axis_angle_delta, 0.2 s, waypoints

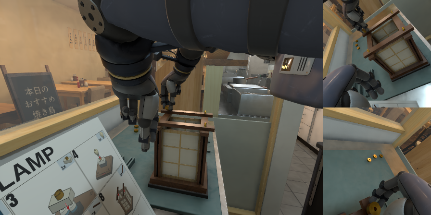R 484 -71 239, 0 0 -100, 46 -89 0, 17, tips 15 30 125, 25 61 126, 6 61 125, -10 43 56, -22 42 51. L 521 229 244, 0 0 -100, 0 100 0, 20, tips 15 -29 124, 24 -65 125, 6 -64 125, -10 -40 66, -21 -39 60. Base. Camera 482 520 380, 4 -97 -24, -100 -5 2

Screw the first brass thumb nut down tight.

right position: 0.0 0.0 0.0; rotation: -0.19 0.87 0.46 0.1; gripper: 2.1; thumb: 0.0 -0.2 0.0; index: 0.0 0.2 0.0; middle: 0.0 0.2 0.0; ring: 0.0 0.0 0.0; little: 0.1 -0.1 0.0
left position: 0.0 0.0 0.0; gripper: 2.0; thumb: 0.0 0.0 0.0; index: 0.0 0.0 0.0; middle: 0.0 0.0 0.0; ring: 0.0 0.0 -0.1; little: 0.1 0.0 -0.1
base: 0.0 0.0 0.0
